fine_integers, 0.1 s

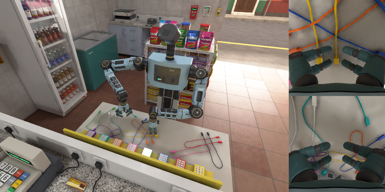R 313 -285 94, 0 0 -100, -59 81 0, 25, tips 19 -21 109, 19 21 109, -19 21 109, -19 -21 109. L 316 -32 7, 0 0 -100, -92 -38 0, 21, tips 19 19 109, 19 -18 109, -19 -19 109, -19 19 109. Base. Camera 1124 197 1013, -75 -28 -61, -35 94 0
31266,-28541,9444,-9705,29824,8,2517,1860,-2051,10937,1857,2085,10934,-1857,2056,10940,-1857,-2068,10950,31619,-3217,717,26099,-17468,-44,2050,1857,1877,10886,1857,-1794,10930,-1857,-1868,10920,-1857,1869,10918,0,0,0

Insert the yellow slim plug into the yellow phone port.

31288,-28549,9456,-9704,29824,9,2517,1860,-2056,10932,1857,2093,10925,-1857,2063,10930,-1857,-2077,10941,31707,-3306,-930,26111,-17444,-14,2093,1857,1893,10894,1857,-1884,10856,-1857,-1883,10855,-1857,1867,10853,2,-1,4
